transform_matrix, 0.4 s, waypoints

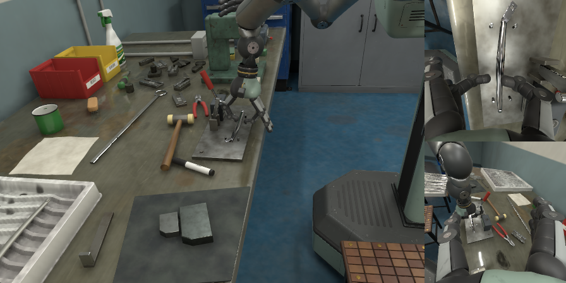R 542 14 300, 40 88 -26, 90 -32 30, 126, tips 0 -75 145, 23 74 147, 0 74 147, -23 74 147. L 520 239 28, 13 20 -97, 99 -9 12, 15, tips 0 18 129, 23 -93 137, 0 -15 131, -23 -89 140. Camera 341 1157 559, 25 -81 -53, -97 -23 -10
right matrix: -0.175 0.899 0.402 0.542 0.355 -0.323 0.877 0.014 0.918 0.296 -0.263 0.300; gripper: 0.126; thumb: 0.000 -0.075 0.145; index: 0.023 0.074 0.147; middle: 0.000 0.074 0.147; ring: -0.023 0.074 0.147
left matrix: 0.061 0.989 0.134 0.520 0.976 -0.088 0.200 0.239 0.210 0.118 -0.971 0.028; gripper: 0.015; thumb: 0.000 0.018 0.129; index: 0.023 -0.093 0.137; middle: 0.000 -0.015 0.131; ring: -0.023 -0.089 0.140

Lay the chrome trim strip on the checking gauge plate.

right matrix: -0.176 0.898 0.403 0.542 0.356 -0.324 0.877 0.015 0.918 0.297 -0.263 0.300
left matrix: 0.071 0.941 0.332 0.479 0.994 -0.094 0.054 0.252 0.082 0.326 -0.942 0.050; index: 0.023 -0.102 0.130; middle: 0.000 -0.016 0.131; ring: -0.023 -0.103 0.129
